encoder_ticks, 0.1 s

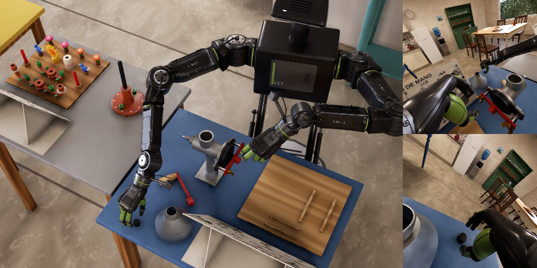R joints 95 51 -121 66 -121 35 -111, 659 -458 838, 17 -3 -99, 89 -43 16, 43, tips 15 17 125, 24 75 125, 6 75 125, -10 40 66, -21 39 59. L joints 106 25 -87 102 86 -51 58, 458 -92 1073, -12 -38 -92, -82 55 -12, 34, tips 15 -22 124, 24 -71 125, 6 -71 125, -10 -40 66, -21 -39 60. Torso joints 358. Base. Camera 1445 28 2475, -58 -17 -80, -23 97 -3
3130,2625,672,2798,670,2443,787,43,15,17,125,24,75,125,6,75,125,-10,40,66,-21,39,59,3254,2331,1058,3214,3026,1468,2705,34,15,-22,124,24,-71,125,6,-71,125,-10,-40,66,-21,-39,60,358,0,0,2048

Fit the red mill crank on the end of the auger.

3164,2641,677,2822,691,2470,758,42,15,19,125,24,75,125,7,75,125,-10,40,66,-21,39,60,3254,2331,1058,3214,3025,1468,2705,34,15,-23,124,24,-71,125,6,-71,125,-10,-40,66,-21,-40,59,358,0,0,2048
